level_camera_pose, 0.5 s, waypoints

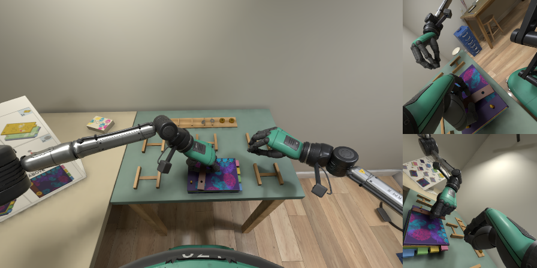R 164 455 313, -54 77 34, -66 -64 40, 0, tips 15 41 124, 22 51 125, 4 50 125, -13 51 122, -27 53 109. L 6 527 272, -1 100 0, -99 -1 10, 8, tips 18 -30 107, 19 -62 108, 6 -44 65, -10 -42 58, -22 -41 52. Base. Head 0 48. Camera 565, 0 77 64, 100 0 0
R541614328446577534434436540000t500500500i500500500m500500500r500500500l500500500 L502632318499600500401499510008t500500500i500500500m500500500r500500500l500500500 B500500500 E500500

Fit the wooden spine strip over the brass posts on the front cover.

Rt501504499i499496498m500499500 L488627332499600500400499501000t500497498i500505498l501501500 E499500
